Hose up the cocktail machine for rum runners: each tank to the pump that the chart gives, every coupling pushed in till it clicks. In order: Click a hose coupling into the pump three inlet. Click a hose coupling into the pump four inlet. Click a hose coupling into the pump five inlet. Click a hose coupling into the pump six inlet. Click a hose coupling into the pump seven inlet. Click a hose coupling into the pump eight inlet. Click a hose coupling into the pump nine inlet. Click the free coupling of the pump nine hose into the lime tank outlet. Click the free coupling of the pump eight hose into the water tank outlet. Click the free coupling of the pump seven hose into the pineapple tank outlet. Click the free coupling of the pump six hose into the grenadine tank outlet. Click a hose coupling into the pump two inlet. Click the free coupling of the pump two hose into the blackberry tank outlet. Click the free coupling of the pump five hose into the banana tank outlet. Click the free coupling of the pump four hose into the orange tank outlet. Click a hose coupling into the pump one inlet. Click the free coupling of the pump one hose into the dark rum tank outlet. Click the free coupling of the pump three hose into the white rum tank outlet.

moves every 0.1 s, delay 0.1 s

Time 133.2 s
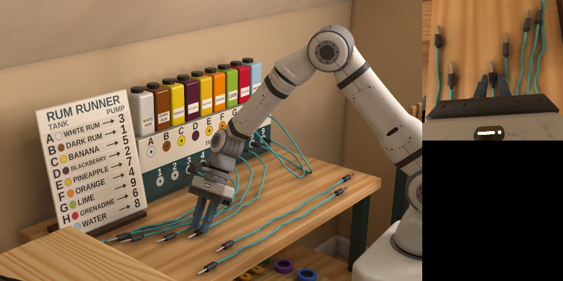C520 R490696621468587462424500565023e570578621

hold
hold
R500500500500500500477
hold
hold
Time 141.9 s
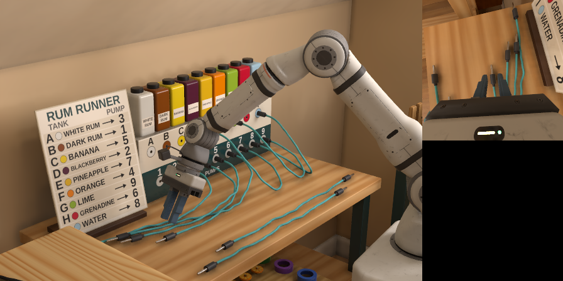C520 R471685614463587467435500576023e566580615

R501499500
hold
hold
R500501500
R500507499
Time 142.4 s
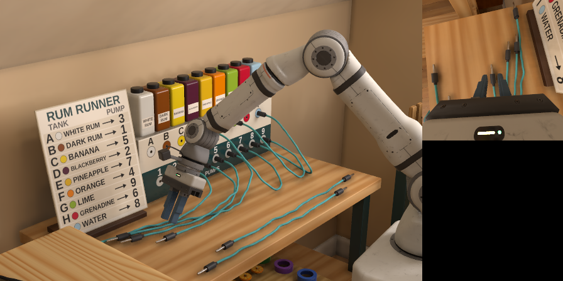C520 R472685614463587467434500575023e566580616

R500515499500499501500
R501520499500498501500
R501522500500498500500
R501518500
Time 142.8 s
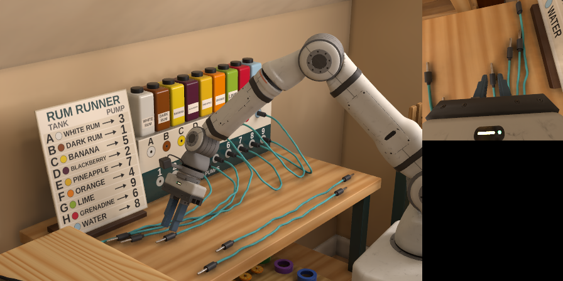C520 R472692614463586466432500574023e564582616

R500514500500499500500
R500507500
R500502500
hold
